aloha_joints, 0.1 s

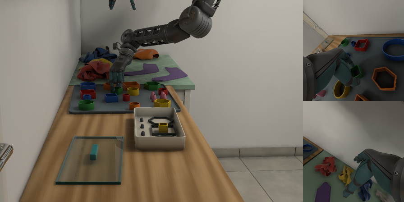R joints 47 86 -62 137 -135 61 -118, 432 -299 349, 1 1 -100, 100 0 1, 96, tips 15 -12 123, 21 106 124, 4 106 125, -13 107 122. L joints 22 14 -59 77 -8 -92 113, 472 137 34, 1 0 -100, -50 -87 0, 28, tips 15 -16 124, 15 -75 125, 7 -44 74, -10 -40 66. Torso joints 545. Base. Camera 508 1805 447, -11 -96 -27, -99 11 2
[0.392, 0.253, -1.026, 1.339, -0.132, -1.604, 1.972, 0.29, 0.015, -0.016, 0.124, 0.015, -0.075, 0.125, 0.007, -0.044, 0.074, -0.010, -0.040, 0.066, 0.828, 1.498, -1.074, 2.399, -2.354, 1.072, -2.055, 1.00, 0.015, -0.012, 0.123, 0.021, 0.106, 0.124, 0.004, 0.106, 0.125, -0.013, 0.107, 0.122, 0.545, 0.000, 0.000, 0.000]

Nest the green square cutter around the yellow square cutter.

[0.392, 0.249, -1.027, 1.329, -0.134, -1.596, 1.975, 0.23, 0.015, -0.020, 0.124, 0.015, -0.070, 0.125, 0.007, -0.043, 0.073, -0.010, -0.040, 0.065, 0.828, 1.498, -1.074, 2.400, -2.354, 1.071, -2.055, 1.00, 0.015, -0.012, 0.123, 0.021, 0.106, 0.124, 0.004, 0.106, 0.125, -0.013, 0.107, 0.122, 0.545, 0.000, 0.000, 0.000]
